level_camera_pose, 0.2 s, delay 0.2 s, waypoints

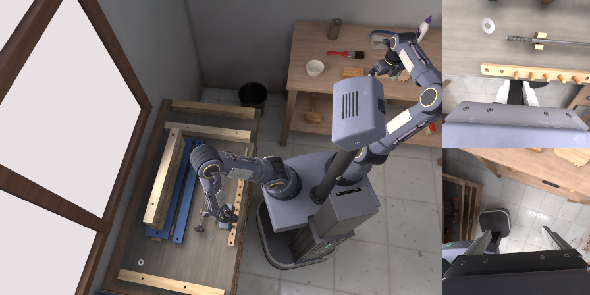R 601 1117 861, 0 100 0, 98 0 20, 110. L -78 1432 323, 21 98 -4, 19 0 98, 28. Base. Camera 1517, -8 89 45, 100 9 0
R650779465500600500598500520110 L480858331521598496519500598028 B500500500

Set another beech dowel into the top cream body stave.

L481867331521598496519500598028 B500500499
